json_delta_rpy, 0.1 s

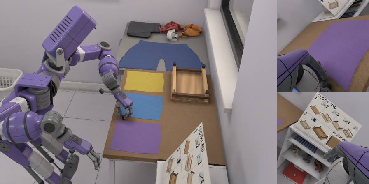R 336 -466 203, 0 0 -100, 100 0 0, 96, tips 15 -12 123, 21 106 124, 4 106 125, -13 107 122. L 426 114 23, 0 -1 -100, -90 43 0, 16, tips 15 -29 124, 23 -59 126, 6 -62 125, -10 -40 66. Base. Camera 627 -1505 1209, -7 84 -53, 99 10 3

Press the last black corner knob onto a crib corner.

{"left": {"grip": 0.15, "thumb": {"thumb_x": -0.1, "thumb_y": 1.1, "thumb_z": 0.1}, "middle": {"middle_x": 0.5, "middle_y": -1.0, "middle_z": 0.1}}}
